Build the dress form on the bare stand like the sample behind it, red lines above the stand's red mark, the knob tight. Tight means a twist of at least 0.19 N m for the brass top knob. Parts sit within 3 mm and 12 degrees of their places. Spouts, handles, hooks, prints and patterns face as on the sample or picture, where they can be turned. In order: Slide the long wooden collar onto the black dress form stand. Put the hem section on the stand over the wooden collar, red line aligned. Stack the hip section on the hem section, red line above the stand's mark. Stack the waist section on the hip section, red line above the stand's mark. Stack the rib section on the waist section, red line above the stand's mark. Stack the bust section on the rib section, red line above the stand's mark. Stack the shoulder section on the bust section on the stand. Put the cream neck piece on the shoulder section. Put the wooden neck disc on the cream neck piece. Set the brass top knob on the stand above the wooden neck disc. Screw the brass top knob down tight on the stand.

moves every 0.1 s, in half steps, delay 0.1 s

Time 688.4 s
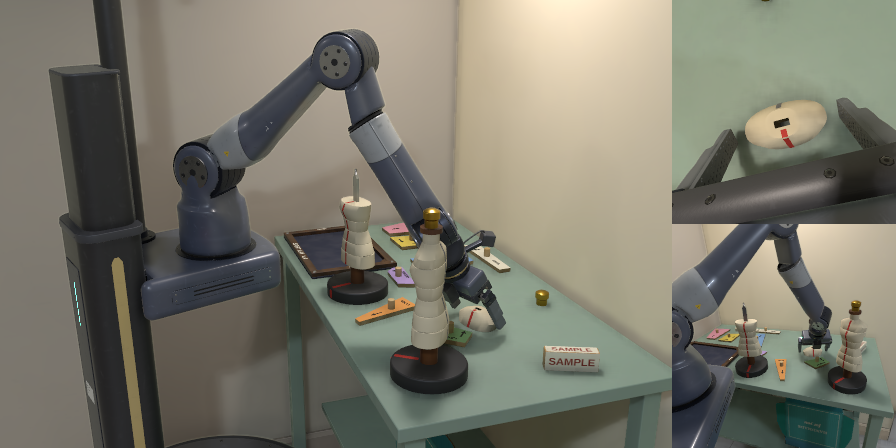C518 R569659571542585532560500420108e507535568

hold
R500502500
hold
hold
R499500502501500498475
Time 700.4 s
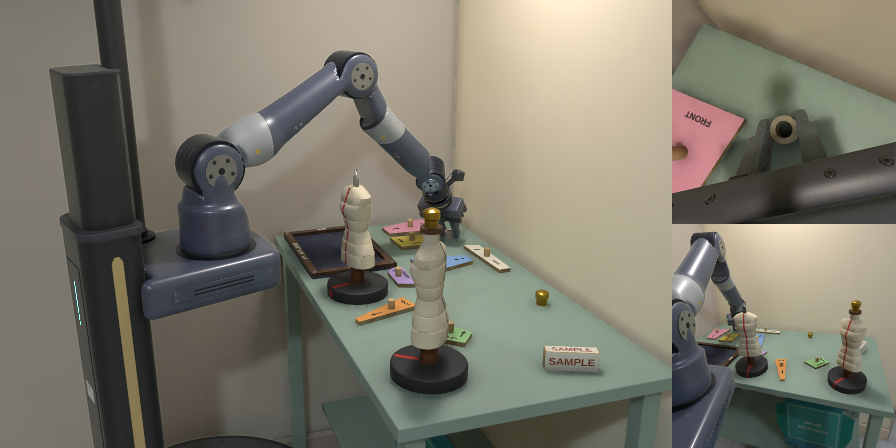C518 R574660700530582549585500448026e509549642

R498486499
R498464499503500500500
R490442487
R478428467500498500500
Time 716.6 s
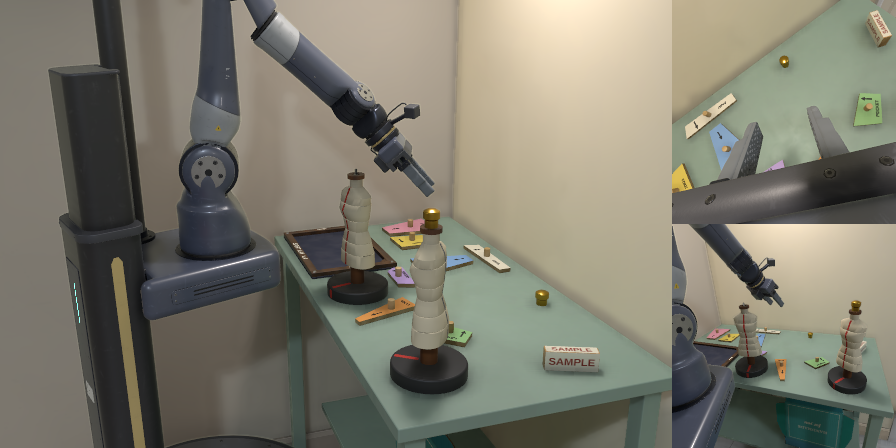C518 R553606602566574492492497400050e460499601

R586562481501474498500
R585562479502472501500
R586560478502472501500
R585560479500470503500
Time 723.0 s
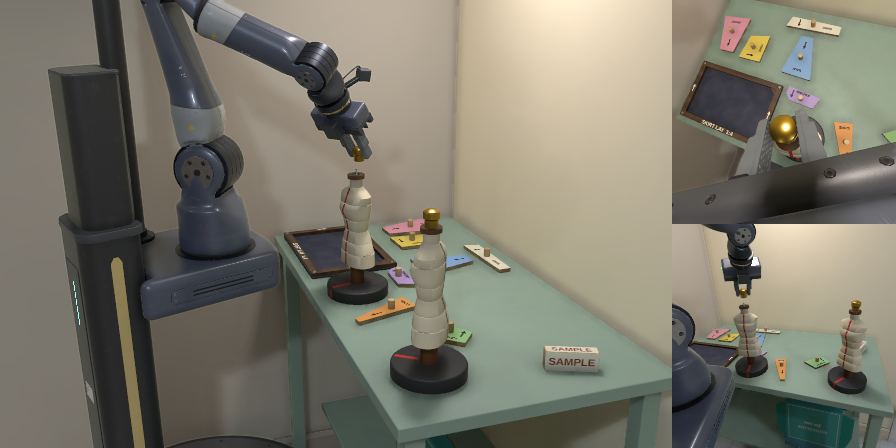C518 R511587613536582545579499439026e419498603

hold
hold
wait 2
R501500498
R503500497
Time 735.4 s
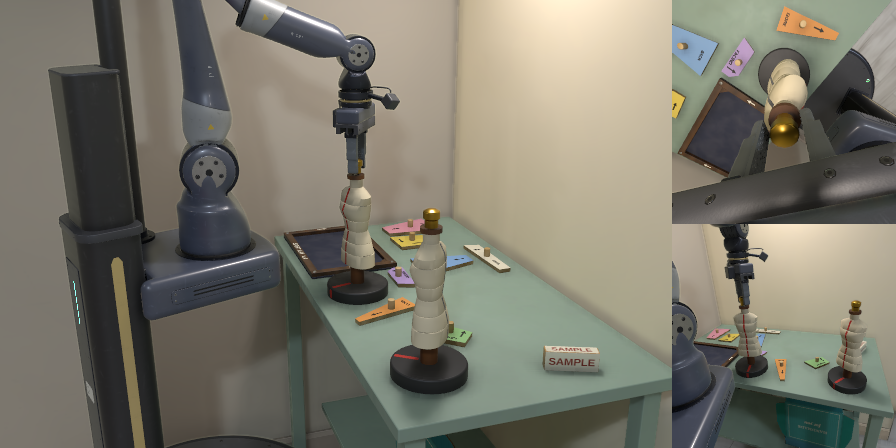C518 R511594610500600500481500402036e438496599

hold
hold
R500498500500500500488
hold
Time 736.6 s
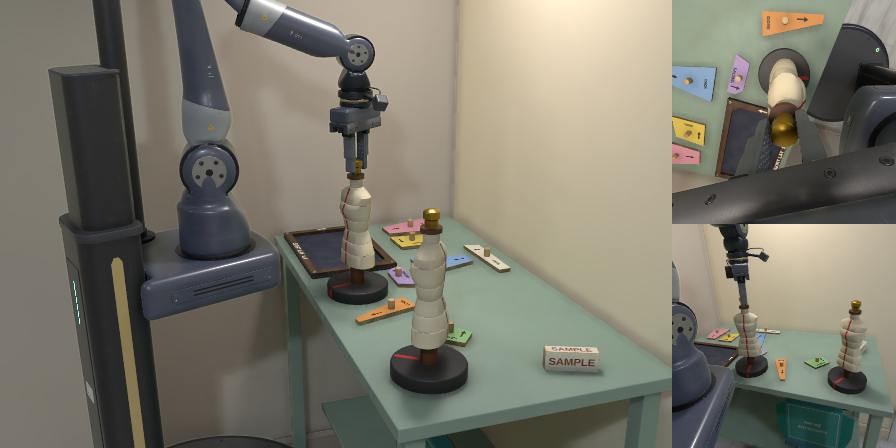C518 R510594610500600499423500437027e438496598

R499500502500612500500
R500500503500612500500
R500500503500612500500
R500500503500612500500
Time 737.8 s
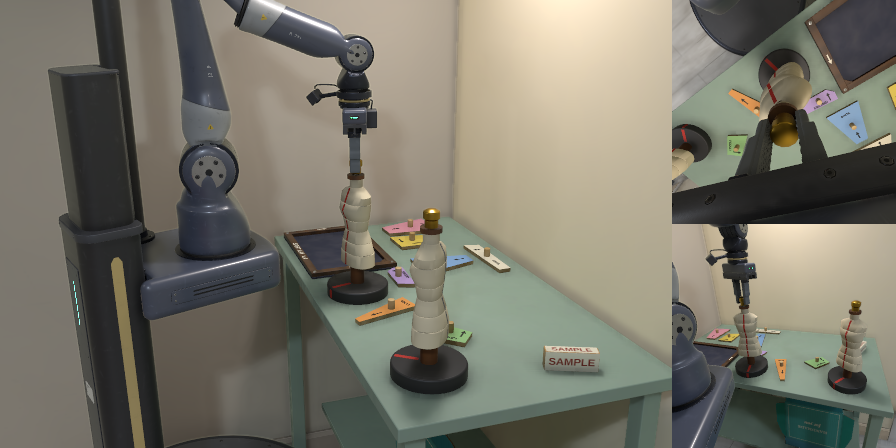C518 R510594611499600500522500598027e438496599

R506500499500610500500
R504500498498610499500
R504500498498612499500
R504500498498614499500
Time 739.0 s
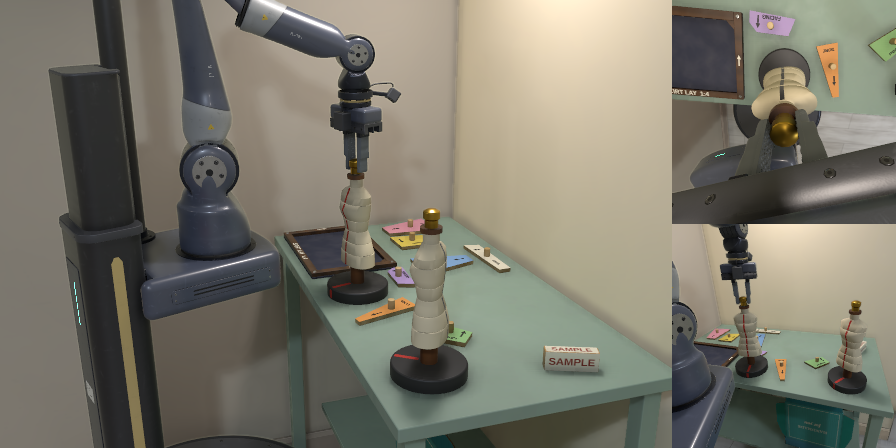C518 R511594611500600500546500411027e438496598

R498500499500526500500
hold
hold
R498500499500500500510
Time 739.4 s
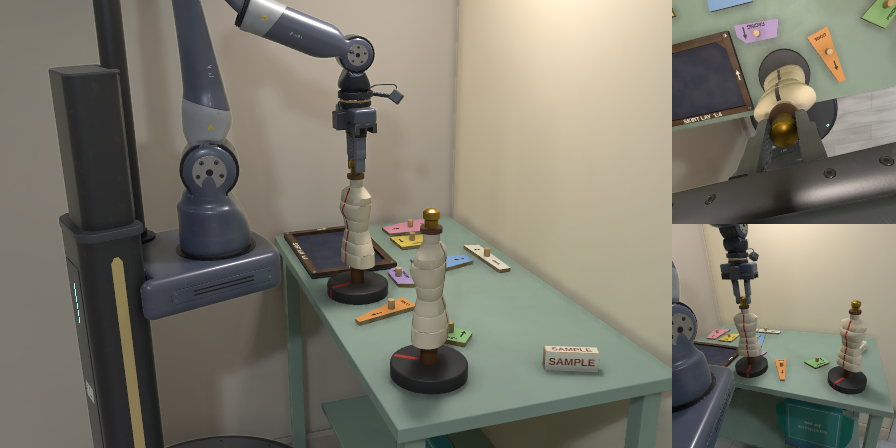C518 R511594611500600500536500407027e438496598

R498500499500500500509
hold
hold
R500500500500492500500
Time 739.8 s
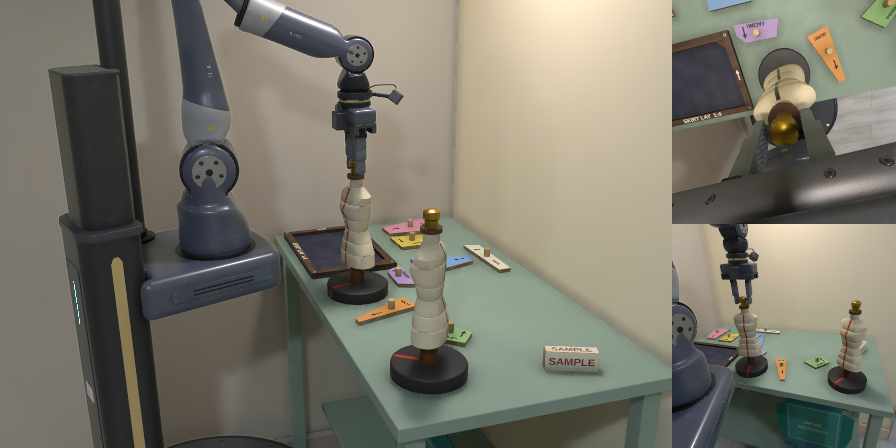C518 R510594610500600500536500407036e438496598

R500500500500454500500
R501500498500412500500
R501500498500392500500
R500500500500390500500
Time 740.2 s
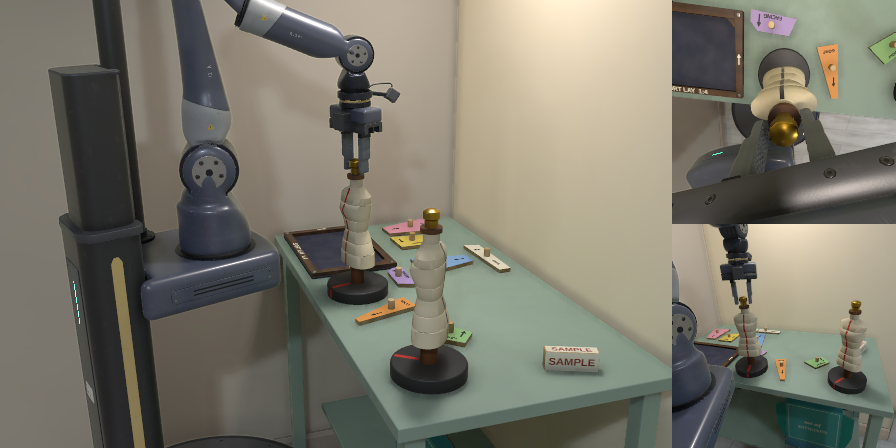C518 R510594610500600500579500439036e438496598

R500500500500392500500
R500500500500390500500
R500498500500390500500
R500498500500388500500
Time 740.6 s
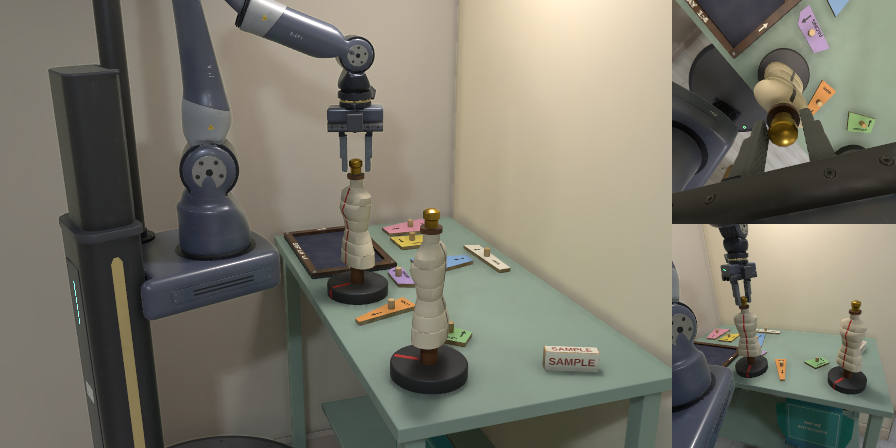C518 R510594611500600500599500515036e438496598

R501500498500390500500
R500500497500390500500
R498500499500390500500
R500500500500388500500
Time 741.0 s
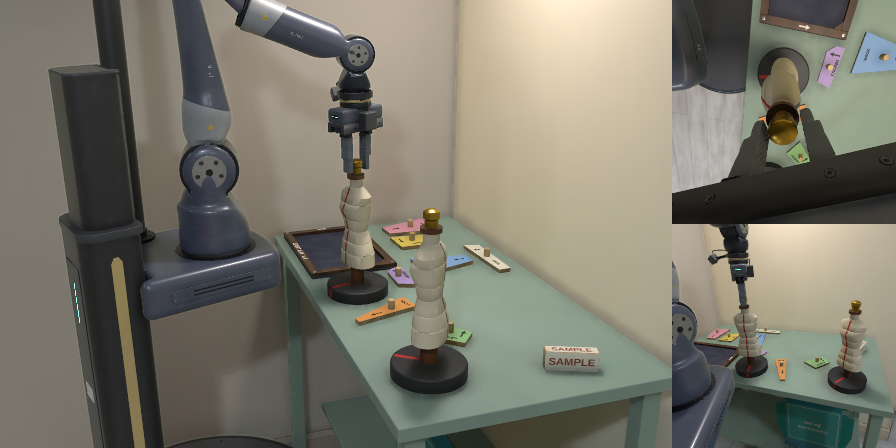C518 R510594610500600500556500583036e438496598

R500500500500390500500
R500500500500390500500
R500500500500390500500
R500500500500388500500
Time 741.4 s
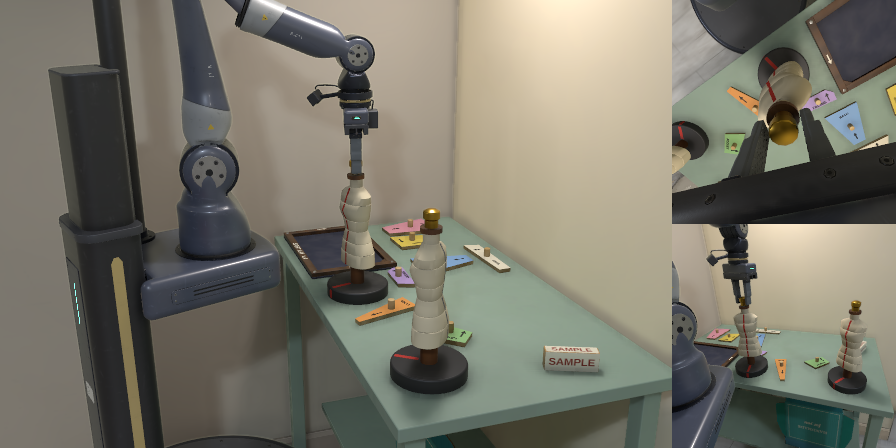C518 R510594611500600500476500597036e438496599

R501500498500392500500
R501500498500392500500
R500500500500390500500
R500498500500390500500
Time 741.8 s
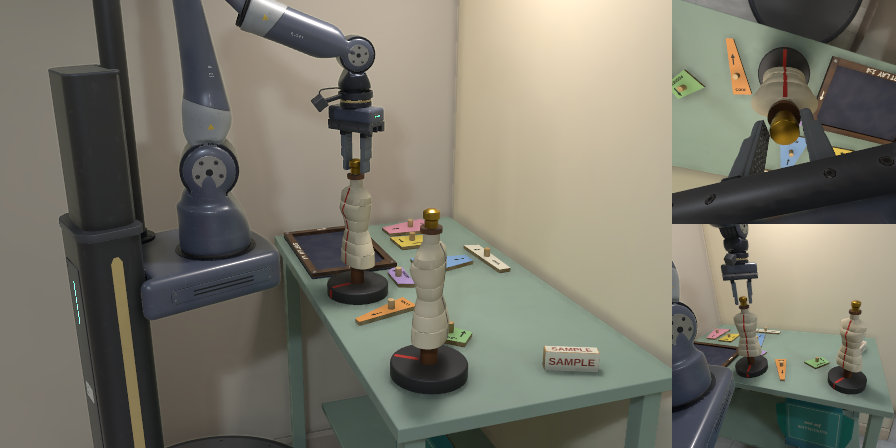C518 R510594610500600500413500550036e438496599

R498498499500388500500
R498500499500390500500
R500500500500392500500
R501500498500390500500
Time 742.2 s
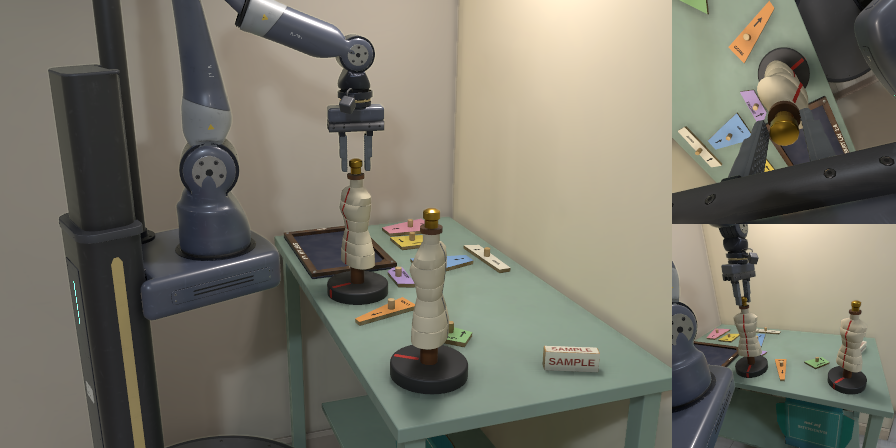C518 R510594610500600500405499470036e438496599

R501500498500390500500
R500500500501390498500
R500500500501390498500
R500500500500396500500
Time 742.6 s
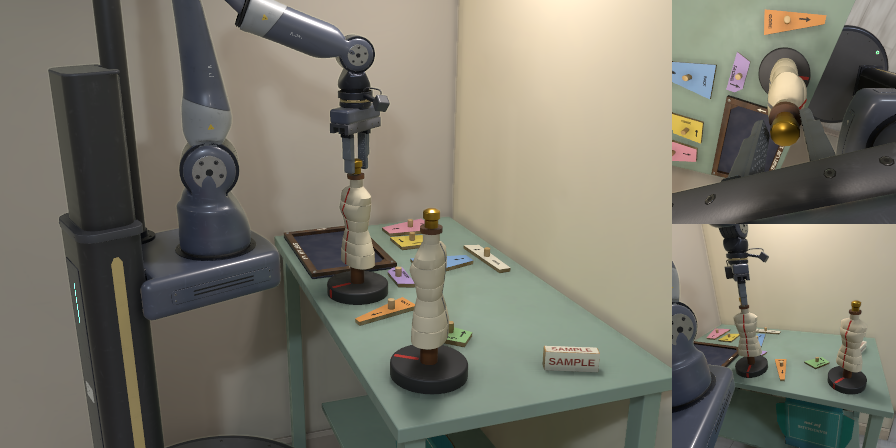C518 R510594610500600500458500409036e438496598

R500500500500436500500
R500500500500478500500
hold
hold
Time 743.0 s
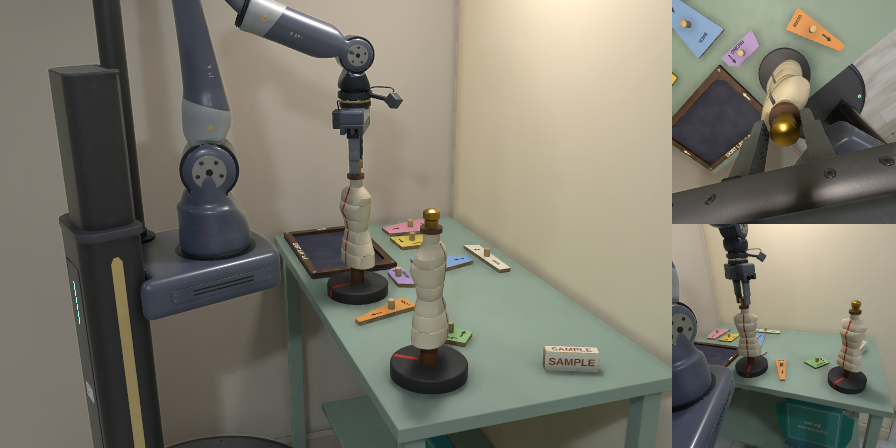C518 R510594611500600500485500401036e438496598

R501498498500500500488
hold
R500500500
hold
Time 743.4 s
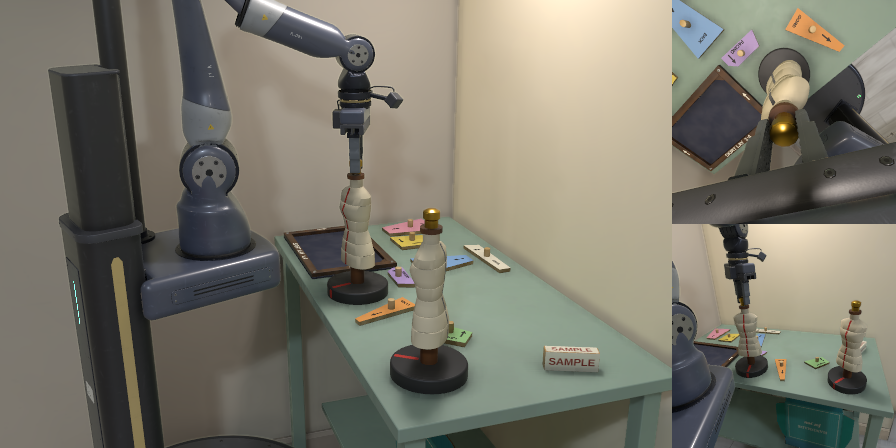C518 R510594610500600500485500401027e438496599

R500500500500526500500
R500500500500568500496
R500500500500598500500
R500500500500608500500
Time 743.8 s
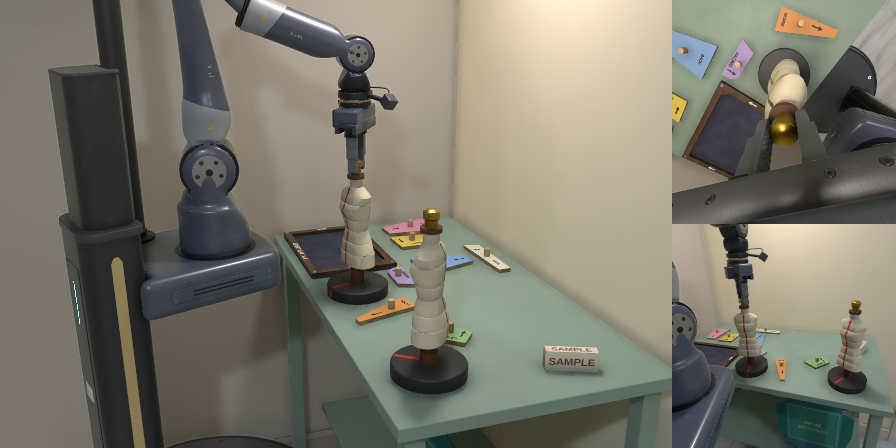C518 R510594610500600500445500416027e438496598

R500500500500610500500
R500500500500612500500
R502500501500612500500
R502500501500610500500
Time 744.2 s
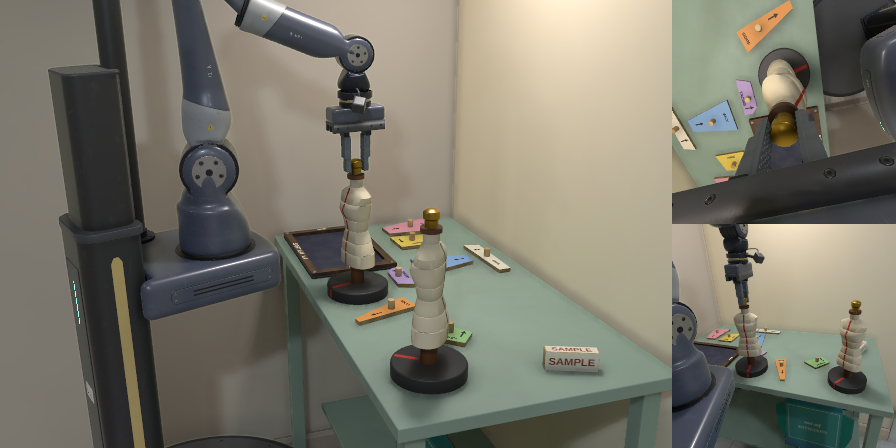C518 R510594610500600500401500484027e438496598

R502500501500610500500
R502500501500610500500
R502500501500612500500
R503500503500610500500
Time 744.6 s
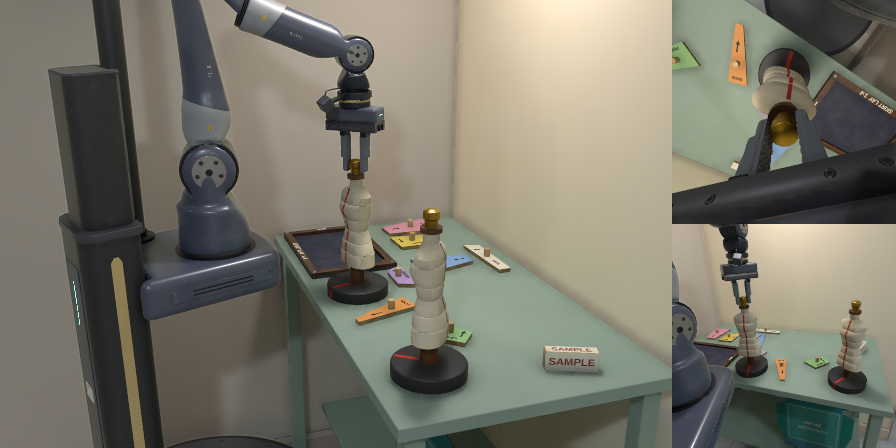C518 R510594610500600499421500562027e438496598

R503500503500610500500
R504500501500610500500
R503500500500610500500
R503500500500610500500
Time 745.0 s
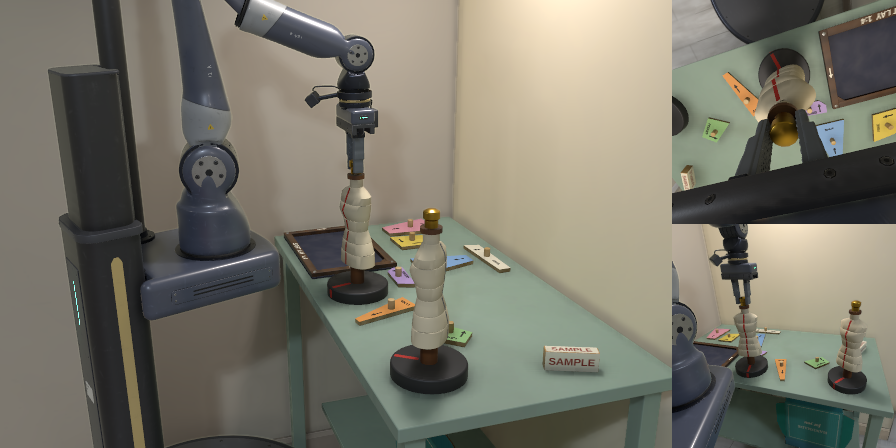C518 R510594610499600500491500600027e438496599

R503500500501610498500
R503500500500610500500
R503500500500610500500
R504500498498610499500
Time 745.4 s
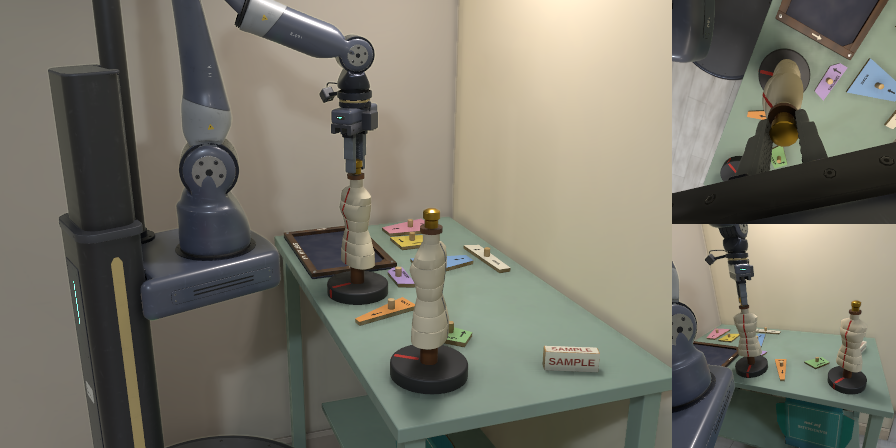C518 R510594611499600500567500574027e438496599

R504500498498610499500
R504500498500608500500
R503500497500610500500
R501500498500612500500
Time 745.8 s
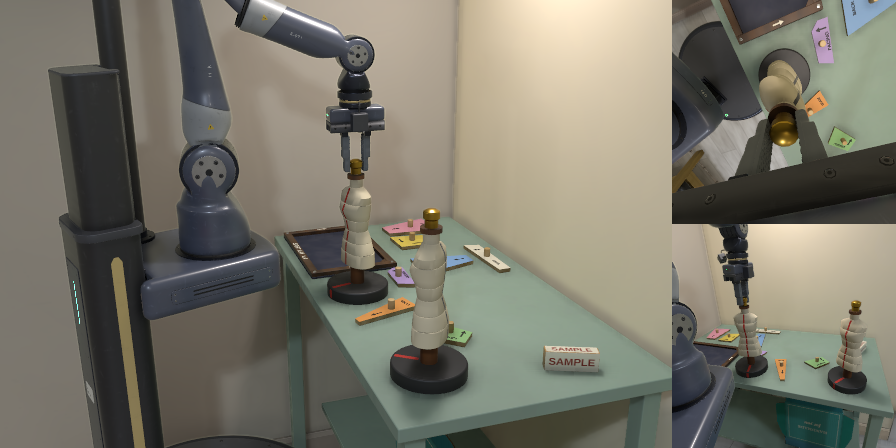C518 R510594611500600500600500501027e438496599

R501500498500610500500
R501500498500610500500
R501500498499610502500
R500500497499608502500
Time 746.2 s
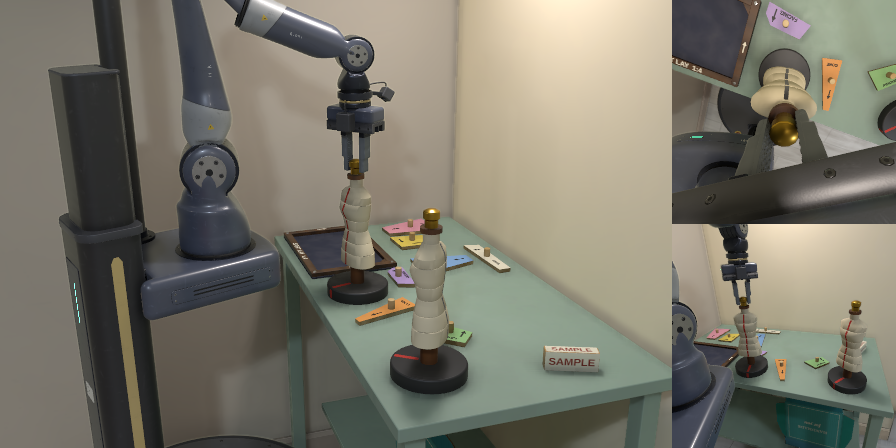C518 R510594611500600500569500427027e438496599

R500500497500584500500
R501500498500544500500
hold
hold
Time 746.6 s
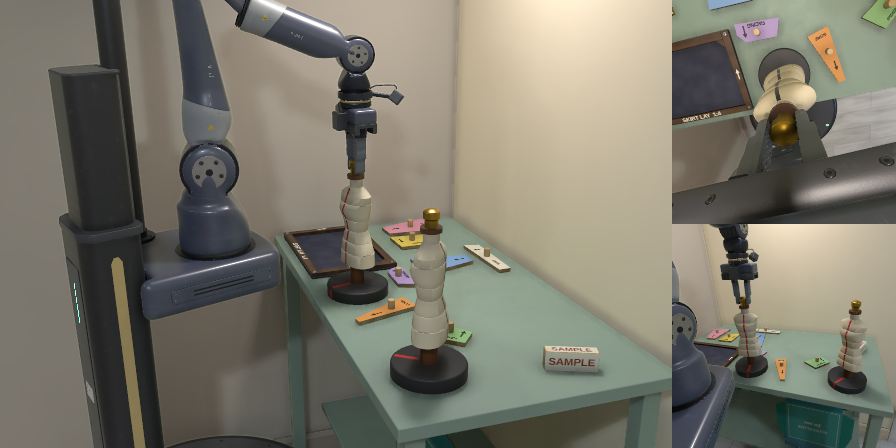C518 R510594611500600500536500407027e438496599

R500500500500500500510
R500500500500500500509
hold
hold
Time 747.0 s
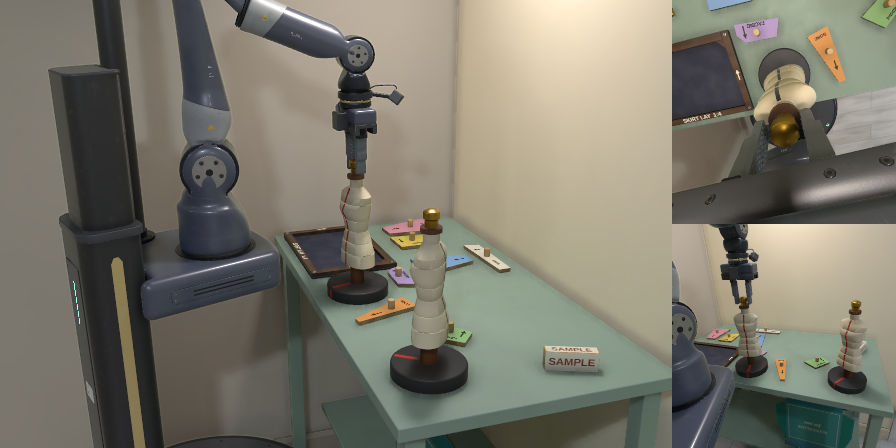C518 R510594611500600500536500407036e438496599

R498500499500492500500
R498500499500454500500
R501500498500414500500
R501500498500394500500
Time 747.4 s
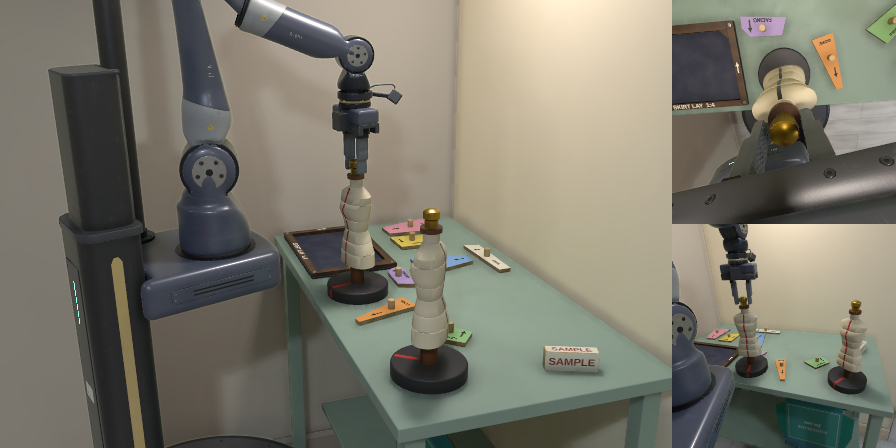C518 R510595610500600500565500424036e438496599

R500500500500390500500
R500500500500390500500
R500498500500390500500
R500498500500390500500
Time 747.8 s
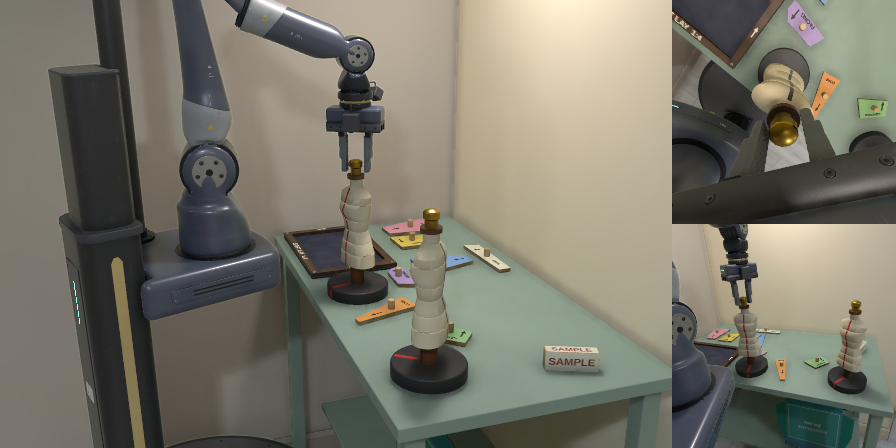C518 R510595610500600500600500494036e438496599

R500500500500388500500
R500500500500388500500
R498500499500390500500
R500500497500390500500
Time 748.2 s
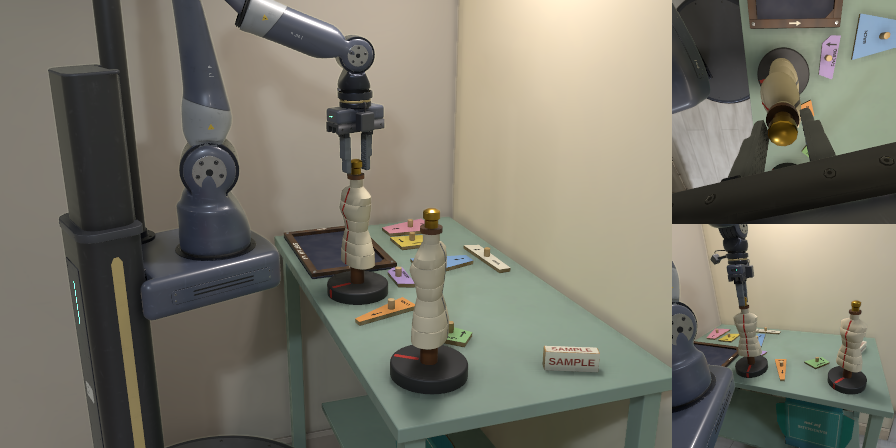C518 R510594611500600500571500570036e438496598

R501500498500390500500
R500500500500388500500
R500500500500390500500
R500500500500390500500
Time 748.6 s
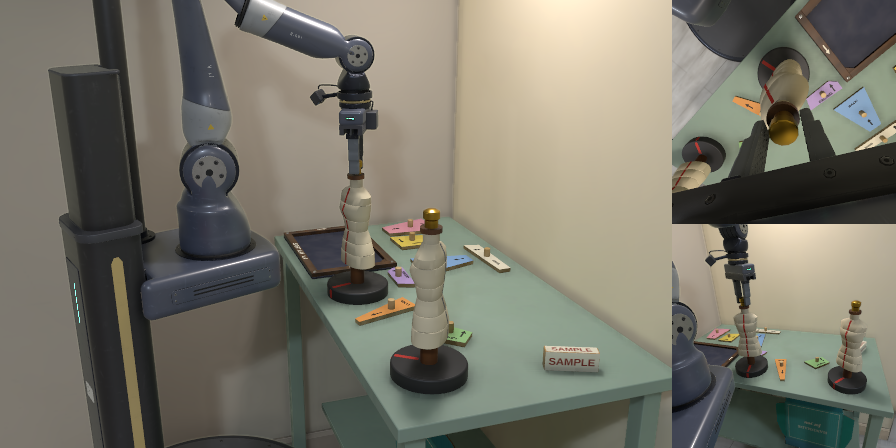C518 R510595610500600500497500600036e438496598

R500500500500390500500
R500500500500390500500
R501498498500390500500
R501498498500390500500
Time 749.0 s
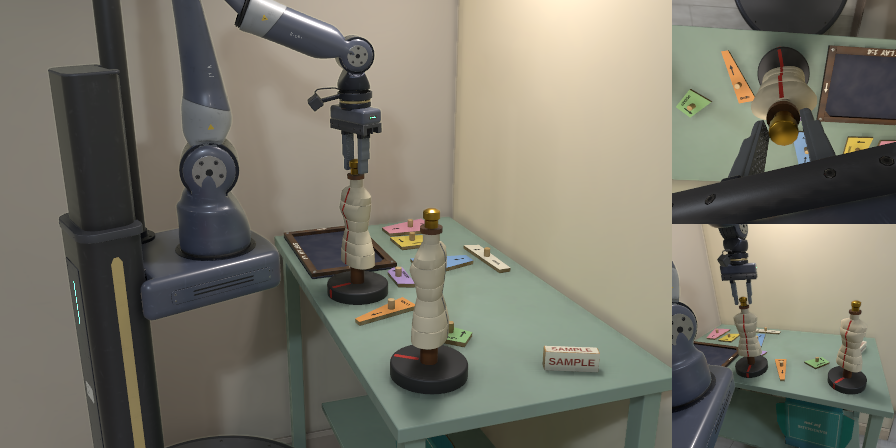C518 R510594610500600500425500566036e438496599

R500500500500388500500
R500500500500388500500
R500500500500388500500
R498500499498392499500
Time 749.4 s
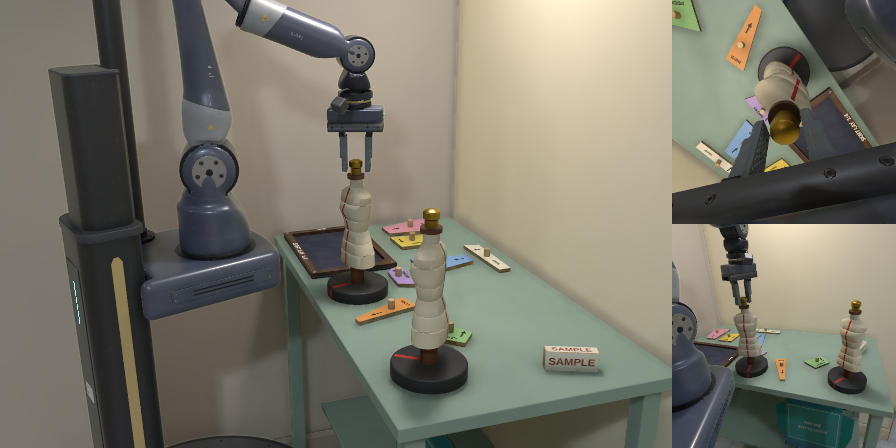C518 R510594611500600500401500490036e438496599

R498500499498390499500
R500500500500390500500
R501500498500390500500
R501500498500390500500
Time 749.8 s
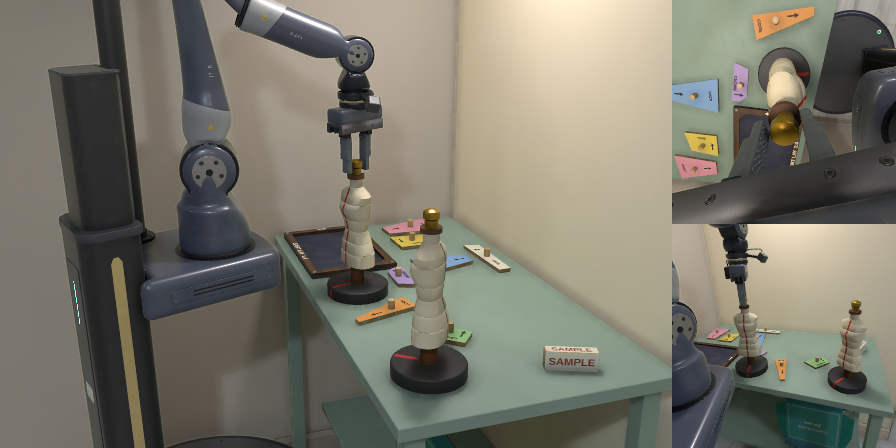C518 R510595610500600499439500420036e438496599

R500500500500396500500
R500500500500434500500
hold
hold
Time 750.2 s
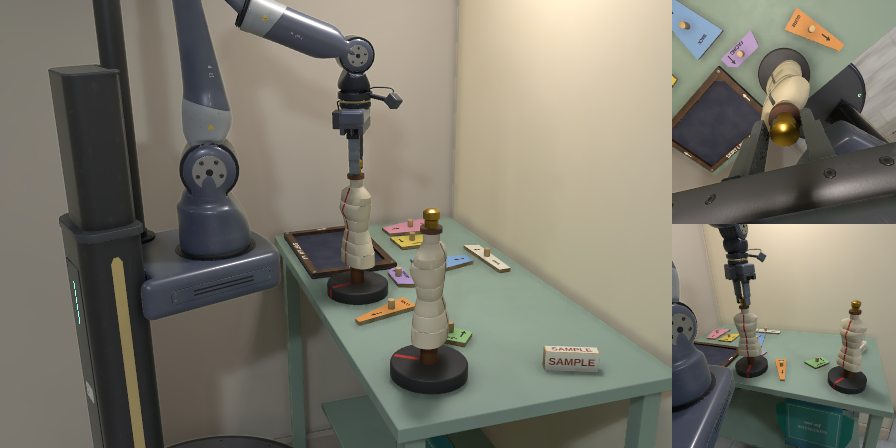C518 R510595610500600499485499401036e438496599

hold
R500498500500500500488
hold
hold
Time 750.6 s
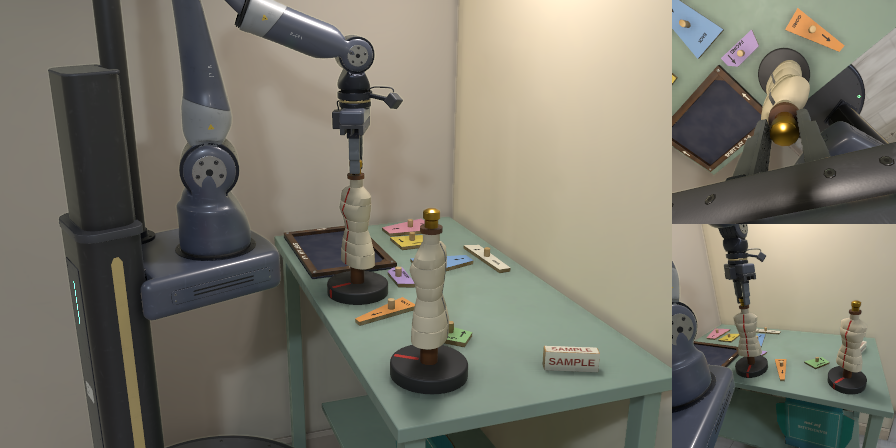C518 R510595610500600499485499401027e438496598

hold
R500500500500524500500
R500500500500568500496
R500500500500600500500
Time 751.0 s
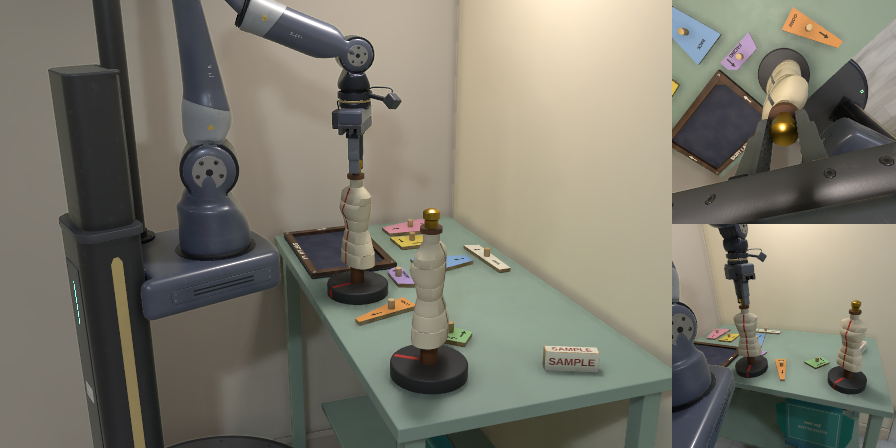C518 R510595610500600499463499407027e438496599

R500500500500610500500
R500500500500612500500
R500500500500612500500
R502500501500610500500
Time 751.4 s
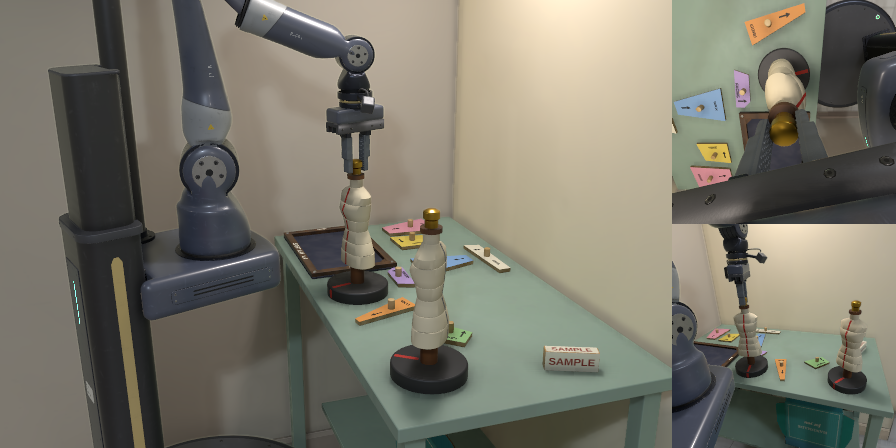C518 R510595610500600499407500464027e438496599

R502500501500608500500
R502500501500608500500
R502500501501610498500
R502500501501612498500
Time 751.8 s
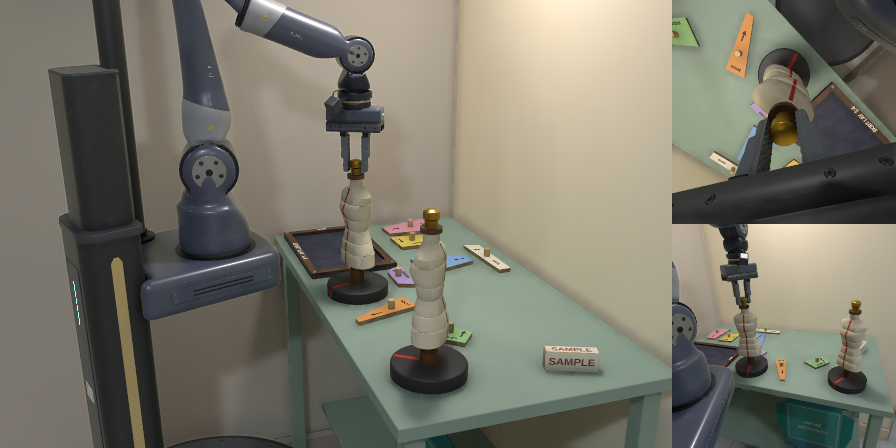C518 R510595610500600499410500544027e438496599

R502500501500610500500
R502500501500608500500
R503500500500610500500
R503500500500610500500
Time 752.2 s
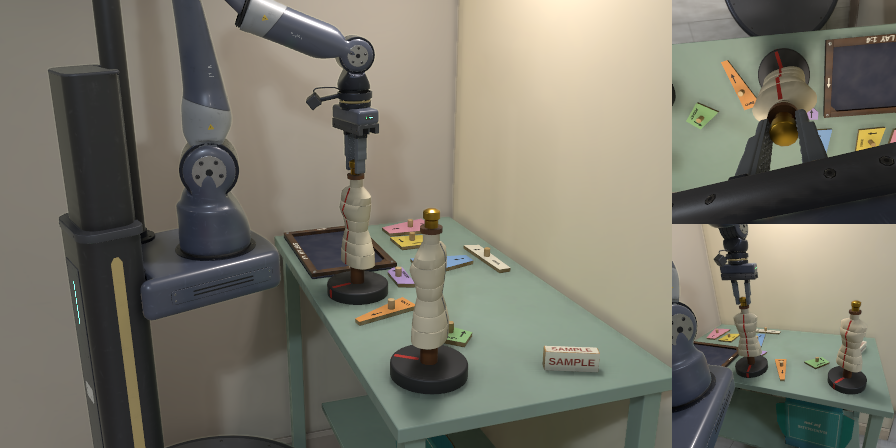C518 R510595610499600500470500595027e438496599

R503500500500612500500
R503500500500610500500
R503500500498612499500
R503500500498610499500
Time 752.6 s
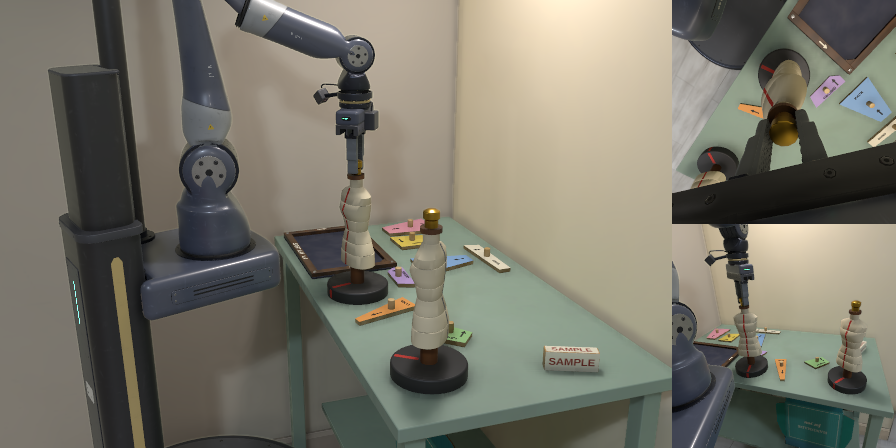C518 R510595611499600500550500586027e438496599

R503500500500610500500
R503500500500610500500
R501500498500610500500
R501500498500610500500
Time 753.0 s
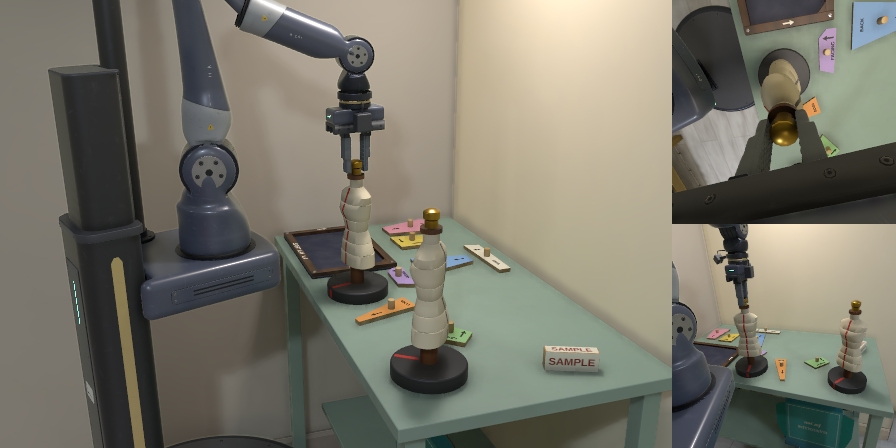C518 R510595611500600500597500522027e438496599

R501500498500612500500
R501500498499610502500
R501500498499608502500
R501500498500610500500
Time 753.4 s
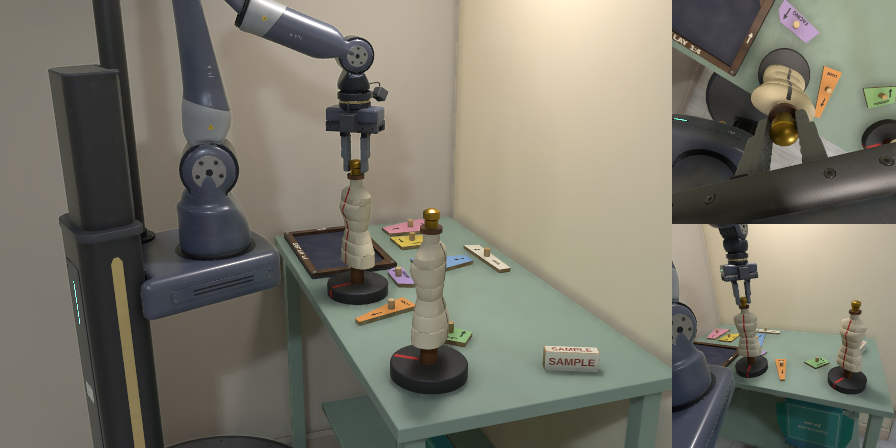C518 R510595611500600500583500444027e438496599

R501500498500612500500
R501500498500586500500
R500500500500542500500
hold
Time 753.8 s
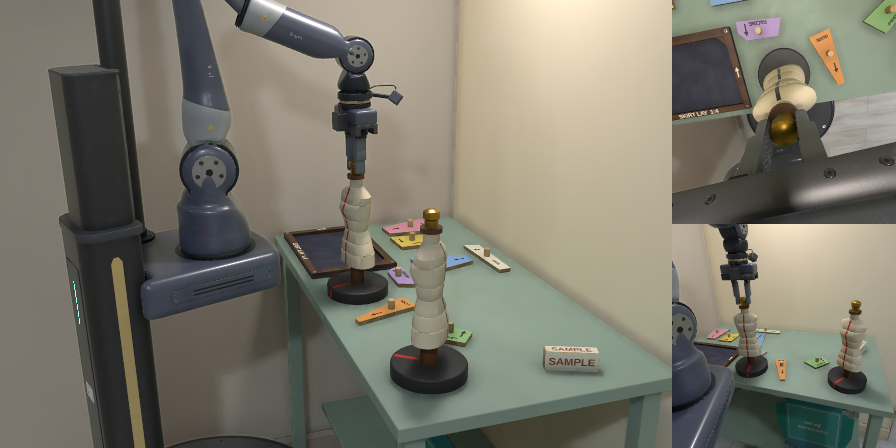C518 R510595610500600500537500407027e438496599

hold
R500500500500500500510
R500500500500500500509
hold
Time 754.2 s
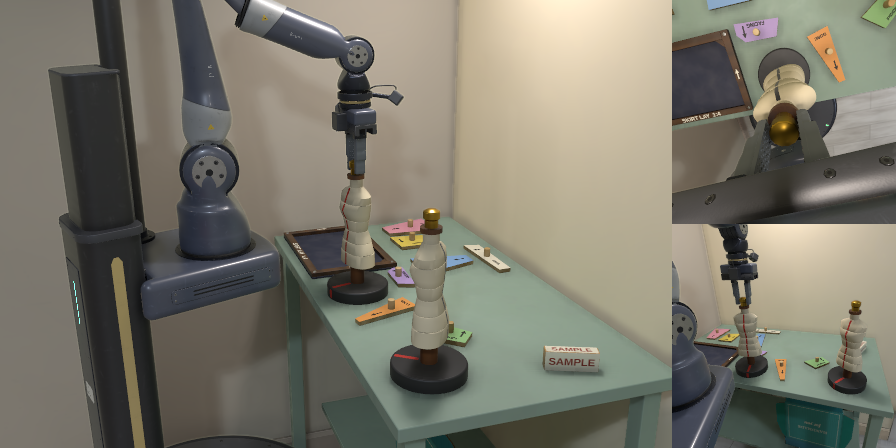C518 R510595611500600500536500407036e438496599

hold
R501500498500492500500
R501500498500454500500
R500500500500414500500
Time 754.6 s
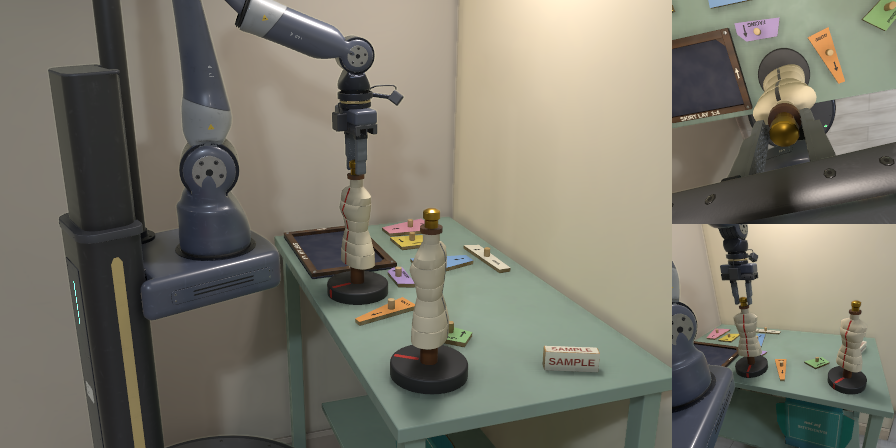C518 R510595610500600500549500413036e438496599

R500500500500394500500
R500498500500392500500
R498498499500390500500
R498500499500390500500
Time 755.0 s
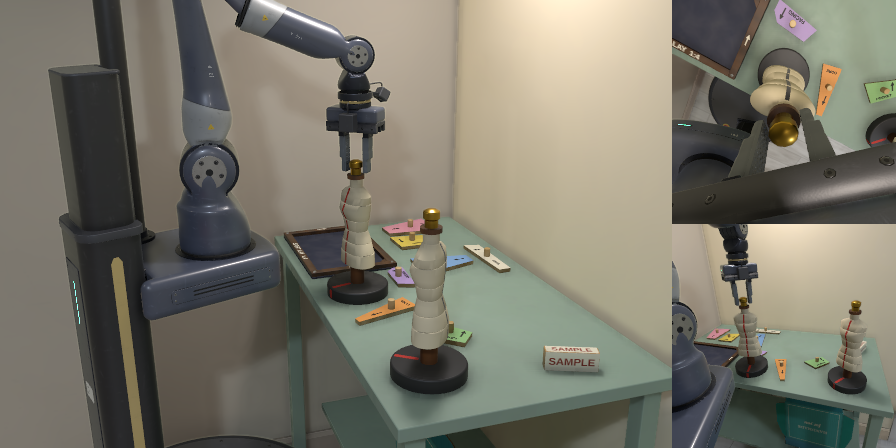C518 R510595611500600500597500475036e438496598

R501500498500390500500
R501500498500390500500
R500500500500390500500
R500500500500390500500
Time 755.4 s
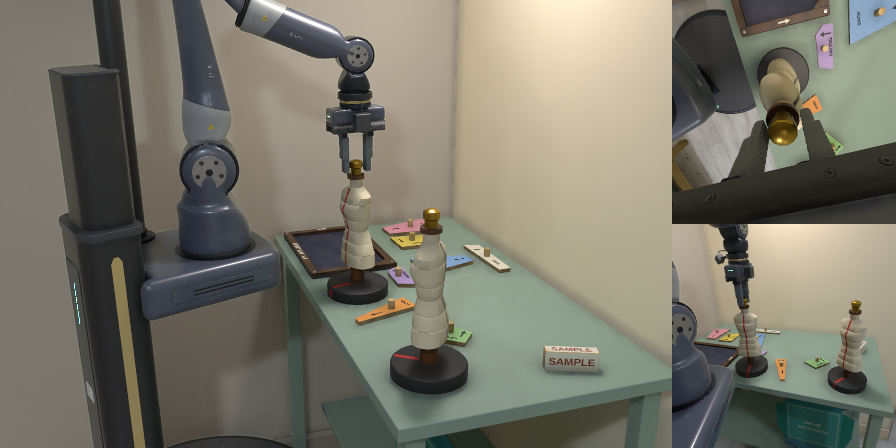C518 R510595610500600500584500554036e438496599

R500500500500390500500
R500500500500390500500
R500500500500392500500
R500500500500390500500
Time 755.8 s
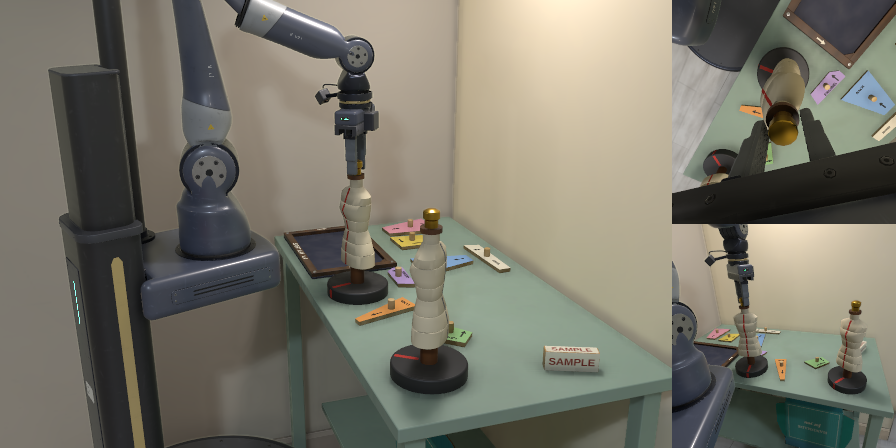C518 R510595611500600500518500598036e438496599

R501500498500390500500
R500498497500390500500
R498498499500390500500
R500500500500390500500
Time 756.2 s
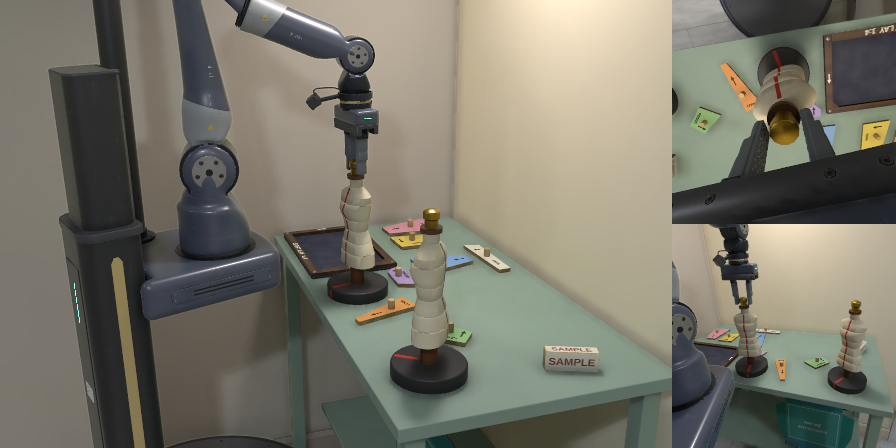C518 R510595610500600500440500580036e438496599

R500500500500390500500
R500500500498390499500
R500500500498390499500
R500500500500388500500
